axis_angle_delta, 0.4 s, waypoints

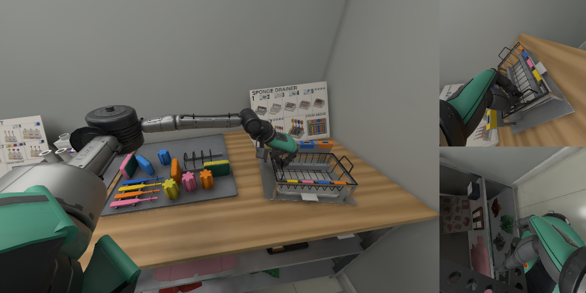R 73 -222 583, 55 83 -9, 57 -45 -69, 96, tips 15 -12 123, 21 106 124, 4 106 125, -13 107 122, -28 104 102. L 583 91 915, 23 2 -97, -46 88 -10, 0, tips 14 -39 124, 24 -52 126, 6 -54 125, -10 -42 56, -22 -42 51. Base. Head 32 28. Camera 147 48 1283, 67 47 -58, 52 -85 -8

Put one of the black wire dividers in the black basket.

right position: 0.0 0.0 0.0; thumb: 0.0 0.0 0.0; index: 0.0 0.0 0.0; middle: 0.0 0.0 0.0; ring: 0.0 0.0 0.0; little: 0.0 0.0 0.0
left position: 0.0 0.0 0.0; gripper: 1.1; thumb: 0.1 0.0 0.0; index: 0.1 -1.2 0.1; middle: 0.2 -1.2 -0.1; ring: 0.0 0.0 0.0; little: 0.1 0.1 0.1
base: 0.0 0.0 0.0
head: -0.1 0.0
